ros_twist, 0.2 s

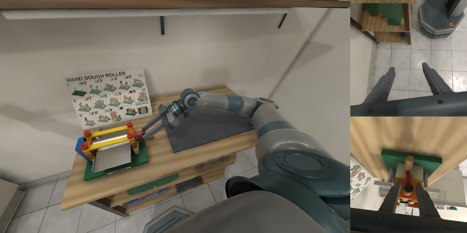R 492 -76 115, 14 81 -57, -98 18 0, 38. L 471 691 192, 0 -39 -92, -100 -1 1, 70. Base. Head -28 44. Camera 126 -37 551, 63 -34 -70, -47 -88 0

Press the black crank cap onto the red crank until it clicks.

right_twist: {linear: {x: 0.000, y: 0.000, z: 0.000}, angular: {x: 0.00, y: 0.00, z: 0.00}}
right_gripper: {position: 0.038}
left_twist: {linear: {x: 0.000, y: 0.000, z: 0.000}, angular: {x: 0.00, y: 0.00, z: 0.00}}
left_gripper: {position: 0.070}
cmd_vel: {linear: {x: 0.000, y: 0.000}, angular: {z: 0.00}}
head: {pan: 0.00, tilt: 0.00}
